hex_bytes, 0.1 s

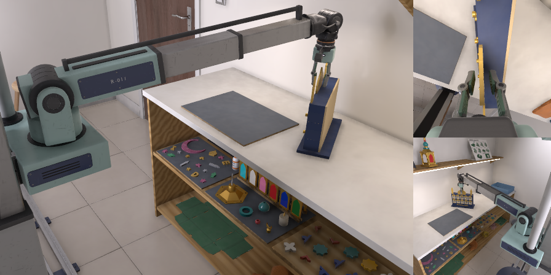R 430 569 1449, 0 100 0, 91 0 -41, 30. Base. Camera 801, 0 49 87, 100 -1 0

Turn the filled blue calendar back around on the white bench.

800800800800800800B14800800800
